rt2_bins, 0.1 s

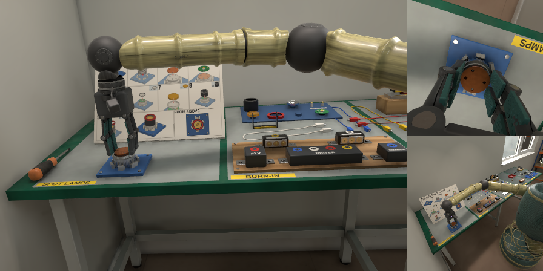R 831 238 63, -1 0 -100, 62 79 0, 45. Base. Camera 62 479 367, 79 -51 -35, -56 -82 -7

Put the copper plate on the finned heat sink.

0 128 128 127 128 128 128 164 128 128 128
